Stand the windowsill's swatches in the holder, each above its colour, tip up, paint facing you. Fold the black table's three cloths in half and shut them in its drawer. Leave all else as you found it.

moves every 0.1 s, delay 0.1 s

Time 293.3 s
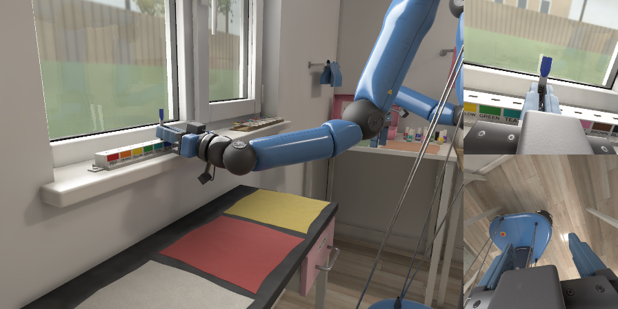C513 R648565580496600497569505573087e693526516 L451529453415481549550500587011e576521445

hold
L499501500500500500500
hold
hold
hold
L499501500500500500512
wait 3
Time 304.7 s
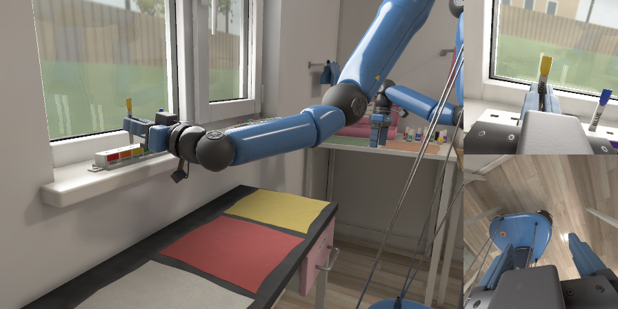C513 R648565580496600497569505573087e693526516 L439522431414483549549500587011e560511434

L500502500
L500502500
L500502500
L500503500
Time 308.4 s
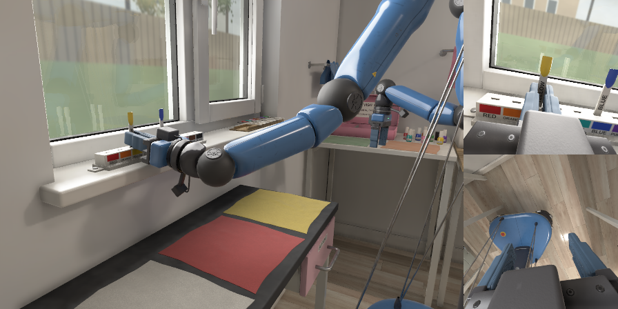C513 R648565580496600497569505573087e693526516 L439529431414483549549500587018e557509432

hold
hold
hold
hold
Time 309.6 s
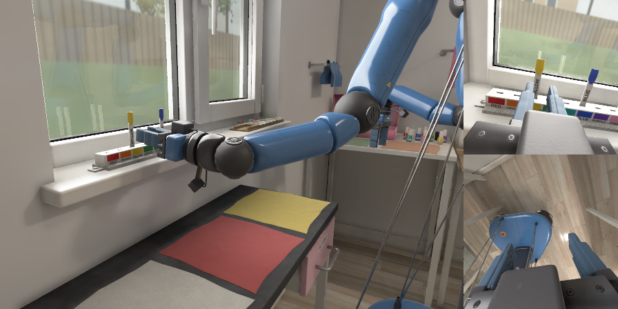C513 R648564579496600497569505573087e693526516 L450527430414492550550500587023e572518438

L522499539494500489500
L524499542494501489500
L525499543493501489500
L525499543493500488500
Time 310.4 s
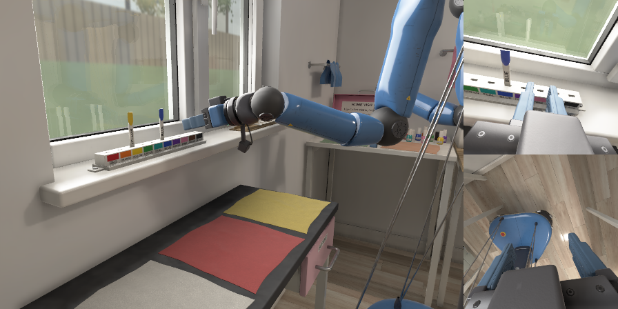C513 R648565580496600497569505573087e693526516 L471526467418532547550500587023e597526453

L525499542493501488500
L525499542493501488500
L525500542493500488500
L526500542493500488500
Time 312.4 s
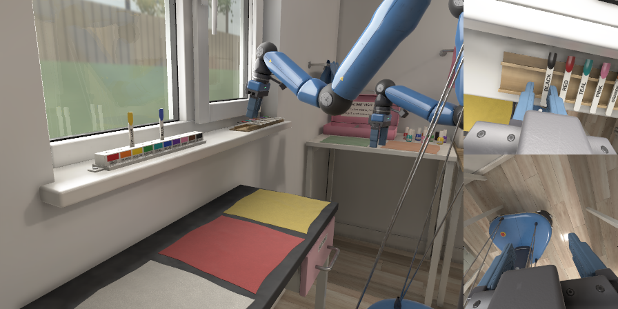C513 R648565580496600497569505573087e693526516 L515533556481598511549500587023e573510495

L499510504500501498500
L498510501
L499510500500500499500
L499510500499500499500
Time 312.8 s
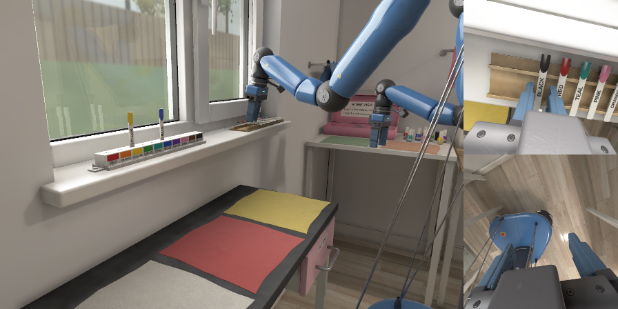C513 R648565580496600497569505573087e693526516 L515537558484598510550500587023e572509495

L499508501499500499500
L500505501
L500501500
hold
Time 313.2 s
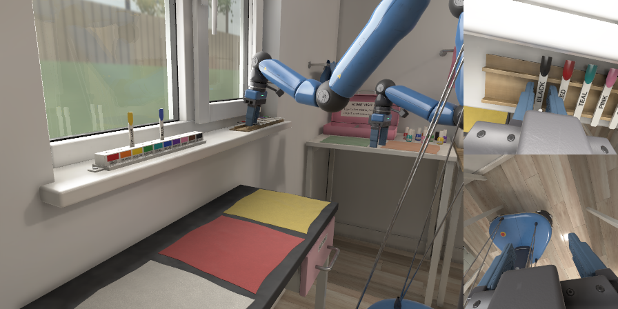C513 R648565580496600497569505573087e693526516 L515540558485598509550500587023e572509495

hold
L500500500500500500497
L500500500500500500497
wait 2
L500500499500500500497
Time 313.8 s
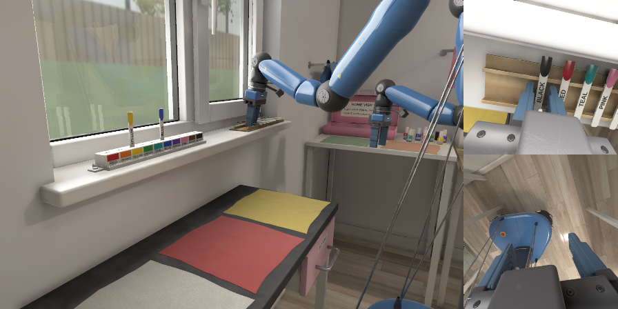C513 R648565580496600497569505573087e693526516 L515540558485598509550500587020e572509495

hold
L500499500500500500497
hold
L501500500500500500497
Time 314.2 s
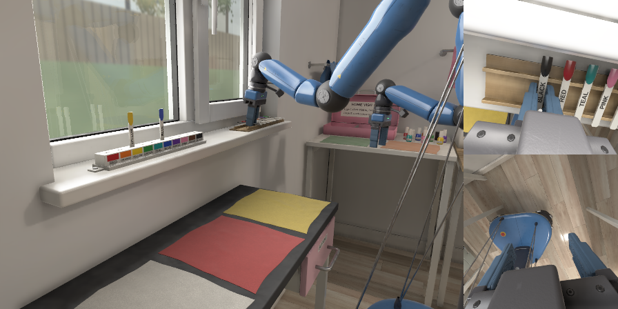C513 R648565580496600497569505573087e693526516 L515540558485598509550500587014e572509495

hold
L500500500500500500497
L500500500
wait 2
L501492499501500501500
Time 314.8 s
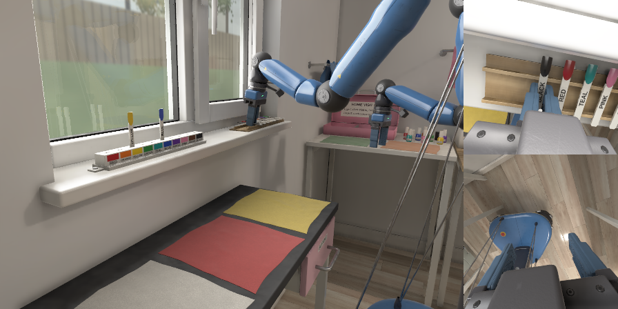C513 R648565580496600497569505573087e693526516 L515540558485598509550500587011e572509495

L502485498501500502500
L503482494502500504500
L503482488503500506500
L504483478505500509500
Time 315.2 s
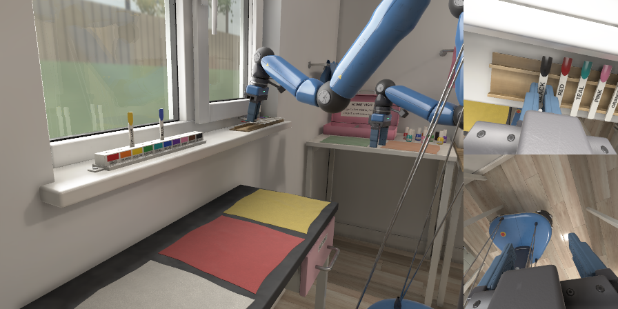C513 R648565580496600497569505573087e693526516 L516534556480597511550500587011e574511493

L503484471507500511500
L500485466508500513500
L496487464508500515500
L488491465509500516500
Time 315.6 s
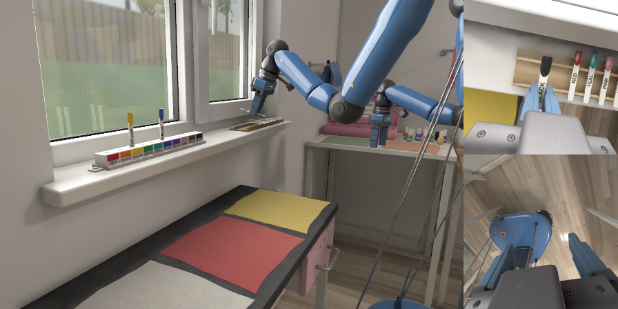C513 R648565580496600497569505573087e693526516 L516527543463590522550499587011e584520479

L481495467509499515500
L478497469509499515500
L477497469508500516500
L477497468508500516500
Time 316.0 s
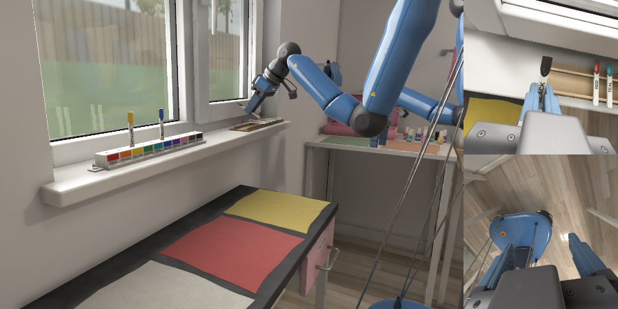C513 R648565580496600497569505573087e693526516 L508525528443576533550499587011e594525465

L478497468509500516500
L479496469509500516500
L479496468509500515500
L479496468509500515500
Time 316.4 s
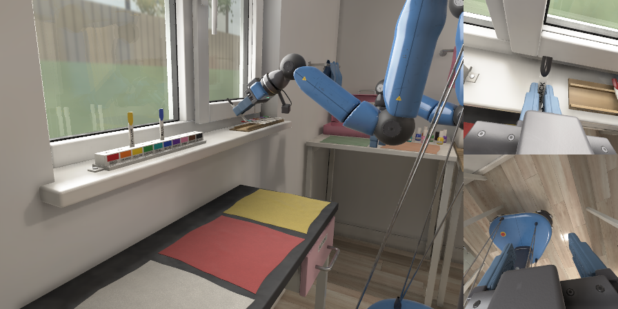C513 R648564579496600497569505573087e693526516 L498523514428555542550500586011e605527455

L479496469509500516500
L479496468509500516500
L479496467509499516500
L479495468509499516500
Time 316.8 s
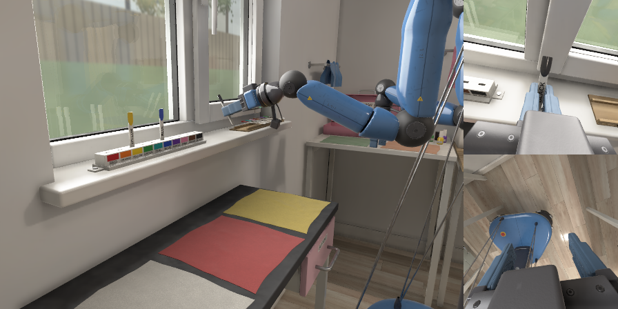C513 R648565580496600497569505573087e693526516 L489522500418530548551500586011e612527453

L480495468509500515500
L481495468509500515500
L481496471508500515500
L483497478507499513500
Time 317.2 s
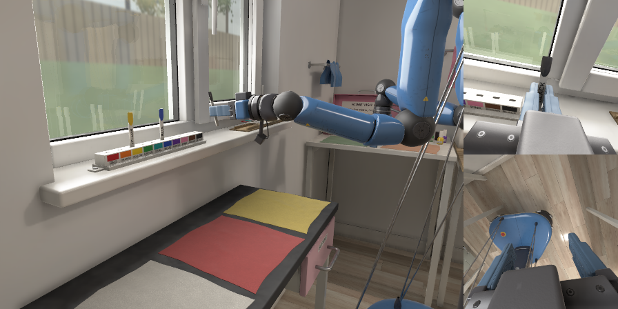C513 R648565580496600497569505573087e693526516 L480520485414504550550500586011e609527454

L484498487506499510500
L483502496504500508500
L482503503503500506500
L485504506503500504500
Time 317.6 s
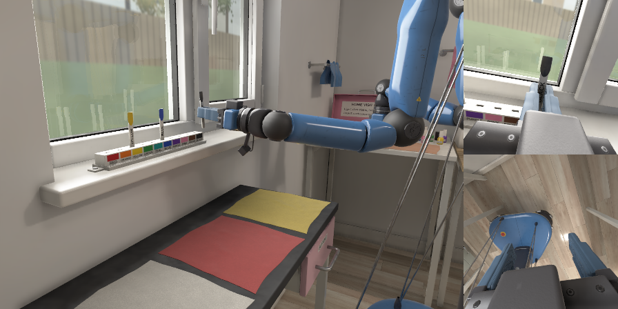C513 R648565579496600497569505573087e693526516 L472520480414487549550500587011e602527454

L489504506502500503500
L494502503
hold
hold
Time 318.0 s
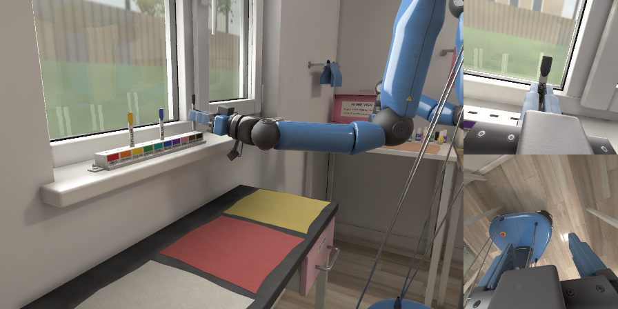C513 R648565580496600497569505573087e693526516 L468522482414483549550500587011e598526454

hold
hold
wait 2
L501501500
L501502500
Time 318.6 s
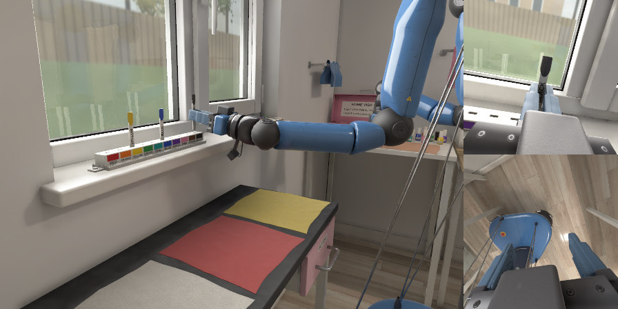C513 R648565580496600497569505573087e693526516 L468522482414483549550500587011e598526454

L500503500
L500503500
L500503500
L500503500
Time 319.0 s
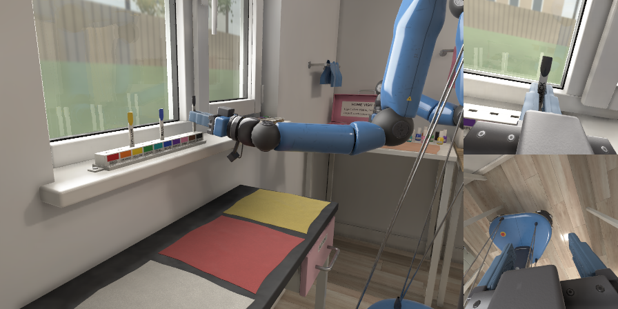C513 R648565580496600497569505573087e693526516 L468523482414483549550500587011e598526454

L500503500500500501500
L500504500
L500507500
L499507500
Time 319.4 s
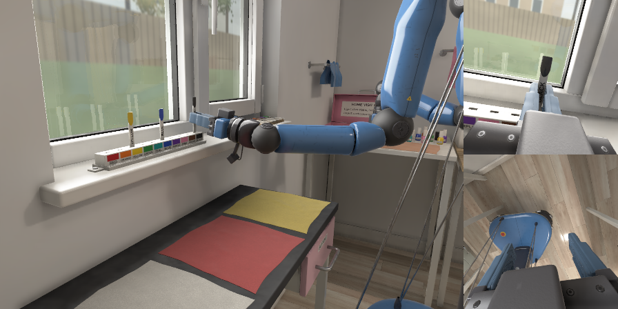C513 R648565579496600497569505573087e693526516 L469524482415482549550500587011e598526454

L499505500
L500504500
L500504500
L500504500
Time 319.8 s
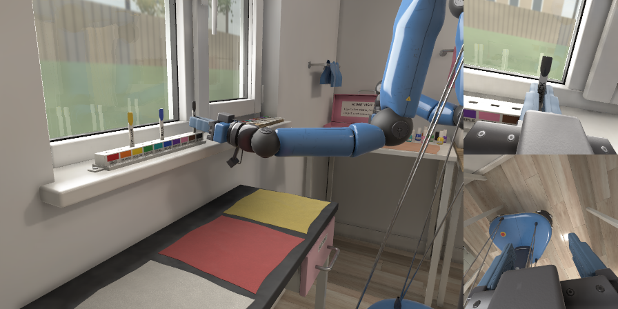C513 R648565579496600497569505573087e693526516 L468527482415482549550500587011e598526454

L500504500
L500505500
L500504500
hold
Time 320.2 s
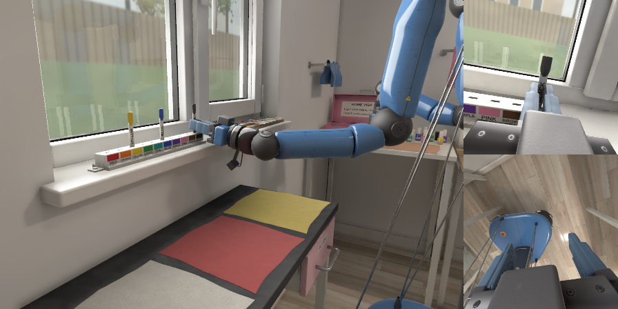C513 R648565580496600497569505573087e693526516 L468529482415483549550500587011e598526454

hold
L500500500500500500512
hold
hold
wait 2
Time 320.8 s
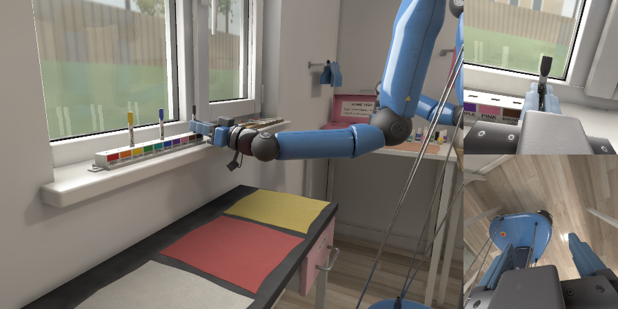C513 R648565580496600497569505573087e693526516 L468529482415482549550500587023e597526454

hold
hold
hold
L506498497500500499500
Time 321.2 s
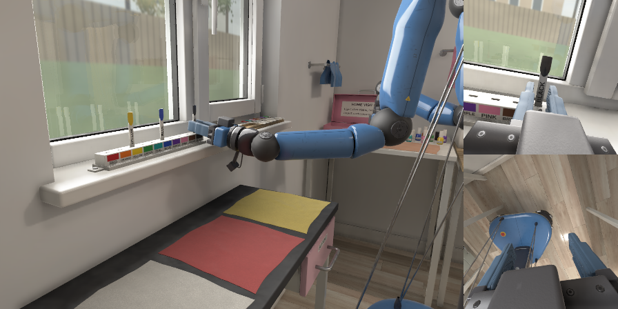C513 R648565580496600497569505573087e693526516 L468529482415482549550500587023e597526454

L512495493500500498500
L518493491499500498500
L521493492498500497500
L519495501497500495500
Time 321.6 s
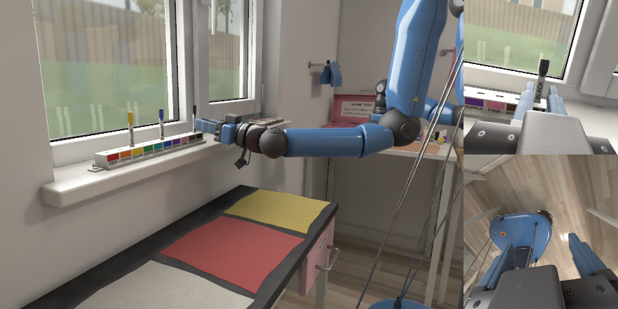C513 R648565579496600497569505573087e693526516 L476527479414487549550500587023e606527454

L515498512496500492500
L513499521494500490500
L513500525493501488500
L514500526493501488500
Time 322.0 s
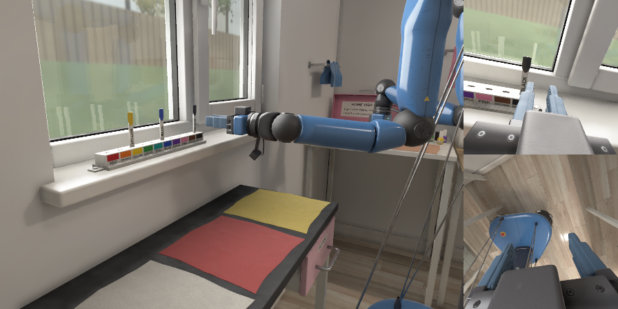C513 R648565580496600497569505573087e693526516 L482526487414504550550500587023e613526454

L515500526493500488500
L516500527493500487500
L517500529492500486500
L518500530491500485500
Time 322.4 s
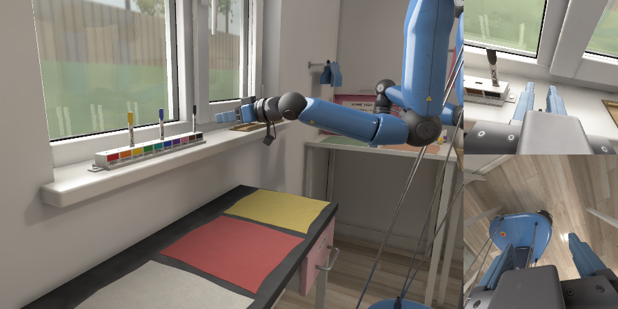C513 R648564579496600497569505573087e693526516 L489526500417526549550500586023e614526452

L518500530491500484500
L518500530491499485500
L518499530491499485500
L519499530492500485500
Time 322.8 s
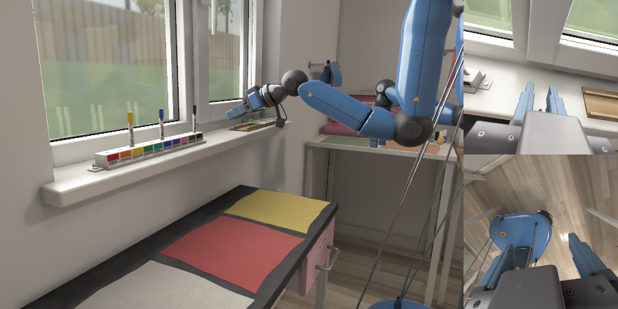C513 R648565580496600497569505573087e693526516 L498526513425551542549500587023e607527454

L519499530492501485500
L520499531491501484500
L520499531491500484500
L520499530491500485500
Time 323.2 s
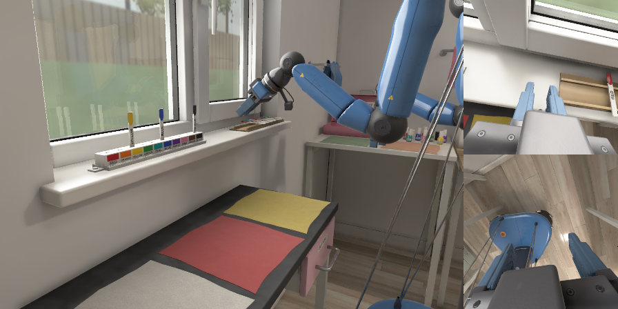C513 R648564579496600497569505573087e693526516 L506525527439572535549500587023e595525464

L520499530491500485500
L520499531491500484500
L518502533492500484500
L515506537492501485500
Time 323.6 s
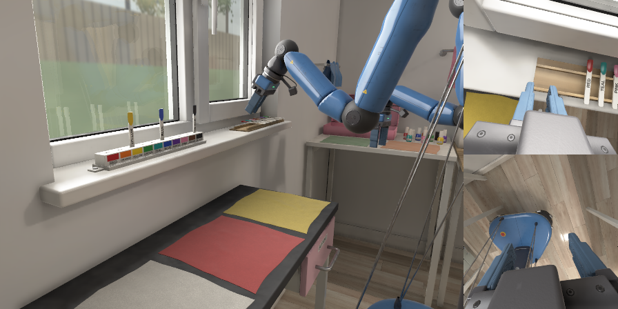C513 R648565580496600497569505573087e693526516 L515525541458588524549500587023e584520479

L512510541492501486500
L508512541493500488500
L506511535494500490500
L505509528496500491500
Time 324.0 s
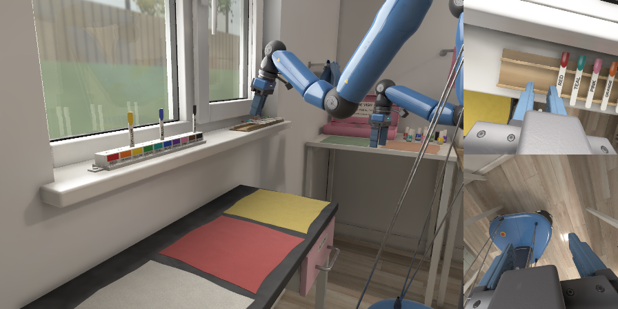C513 R648565580496600497569505573087e693526516 L519530558475596513549501587023e576512494

L503509520497500493500
L501509512498500496500
L501509506499501498500
L500509503500501498500
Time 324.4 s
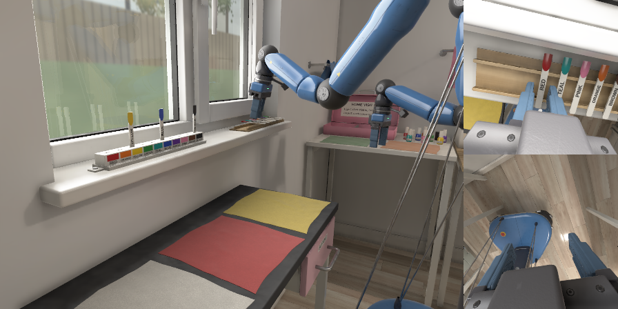C513 R648565580496600497569505573087e693526516 L519535565483598509549500587023e573507499

L499510501
L498510501499500499500
L499510500
L499507500
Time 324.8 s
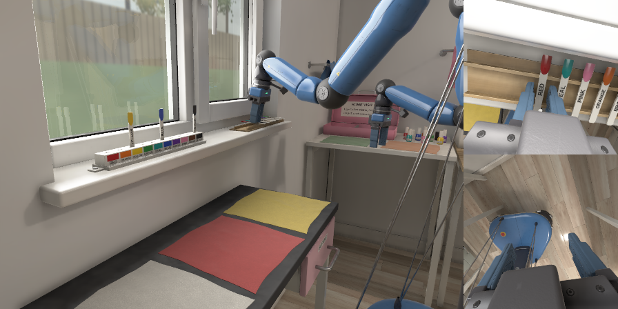C513 R648565580496600497569505573087e693526516 L519539565485598509550500587023e573507500

L500504500
hold
L500500500500500499500
hold
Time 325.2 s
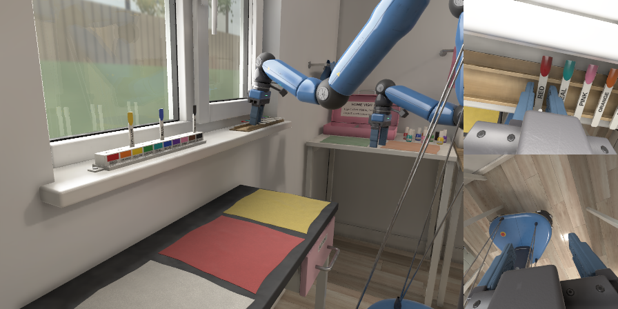C513 R648565580496600497569505573087e693526516 L519540565485599509550500587023e573507499

hold
L500500499500500500497
L500499499500500500497
hold
hold
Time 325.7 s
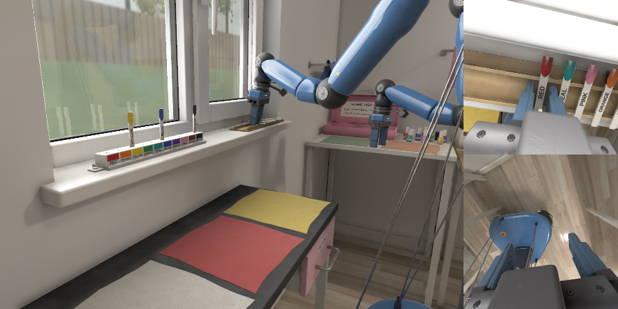C513 R648565580496600497569505573087e693526516 L519540565486599509550500587023e573507499

hold
L500500500500500500497
hold
L500500500500500500497
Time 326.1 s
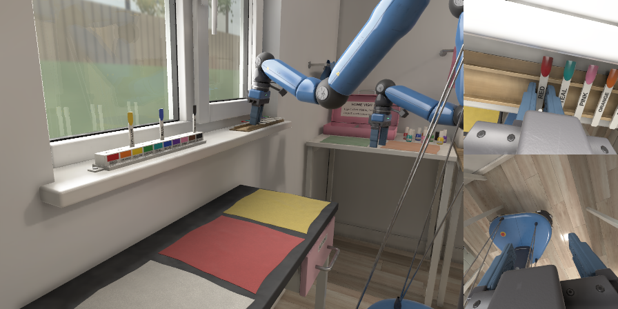C513 R648565580496600497569505573087e693526516 L519540565486599509550500587017e573507499

hold
L501500500500500500497
hold
L500500500500500500497
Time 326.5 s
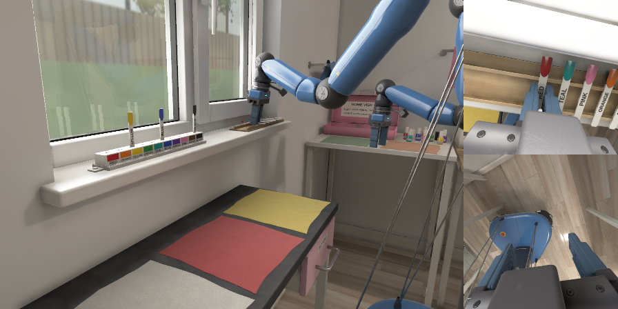C513 R648565580496600497569505573087e693526516 L519540565486599509550500587011e573507499

hold
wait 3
L501492499501500502500
L502484498501500503500
L503481493502500504500
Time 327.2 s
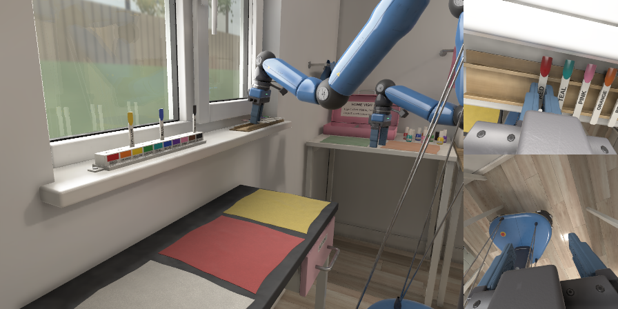C513 R648565580496600497569505573087e693526516 L519537565483598509550500587011e573508499

L504482487504500506500
L504483478505500510500
L504483470506500512500
L501484463508500513500
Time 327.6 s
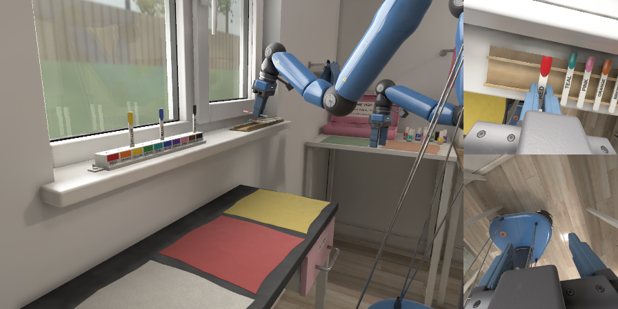C513 R648565580496600497569505573087e693526516 L521529556470594517550500587011e580515491

L494485458508499514500
L485488456507500513500
L477491456507500512500
L474493455507500512500
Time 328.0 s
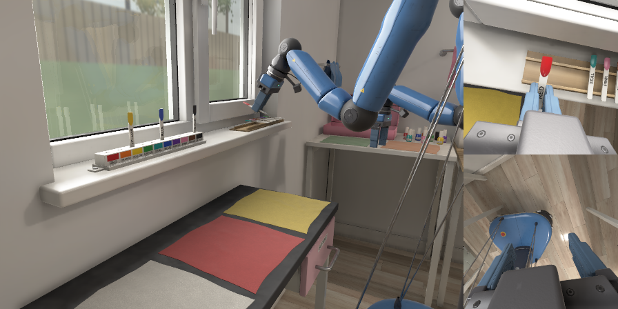C513 R648564579496600497569505573087e693526516 L515523537452583528550500587011e587522474

L474493455506500511500
L475493456506499511500
L475492456506499512500
L475492456506500512500
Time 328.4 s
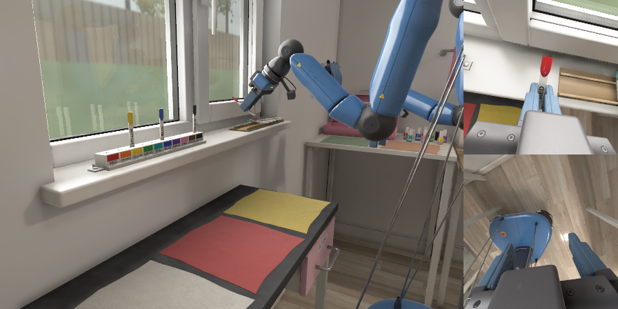C513 R648565580496600497569505573087e693526516 L504520517439571535549500587011e595526462

L475492456506500512500
L475492455507500512500
L475493455507500512500
L476492455506499511500
